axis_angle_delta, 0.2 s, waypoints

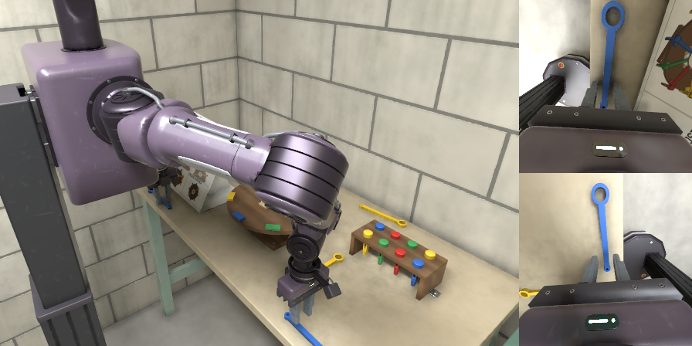R 327 -353 54, 0 0 -100, -100 -6 0, 27. L 265 350 15, 0 0 -100, 100 8 0, 28. Base. Camera -83 -811 743, 48 74 -47, 83 -55 -1

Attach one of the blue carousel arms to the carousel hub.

right position: 0.0 0.0 0.0
left position: 0.1 0.0 0.0; gripper: 0.0
base: 0.0 0.0 0.0
